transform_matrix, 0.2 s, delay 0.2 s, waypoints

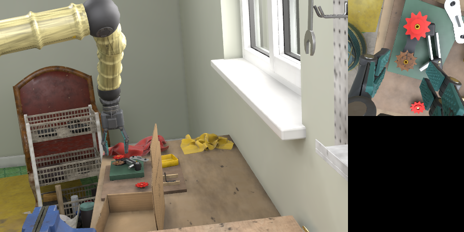R 729 -31 121, 1 0 -100, 88 -48 1, 62. Base. Camera -85 -1774 720, 51 82 -25, 83 -54 -9
matrix: 0.478 0.878 0.007 0.729 0.878 -0.478 -0.004 -0.031 0.000 0.008 -1.000 0.121; gripper: 0.062
base: 0.000 0.000 0.000

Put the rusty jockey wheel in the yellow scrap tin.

matrix: 0.479 0.878 0.002 0.729 0.878 -0.479 -0.005 -0.030 -0.003 0.004 -1.000 0.110; gripper: 0.063
base: 0.000 0.000 0.001
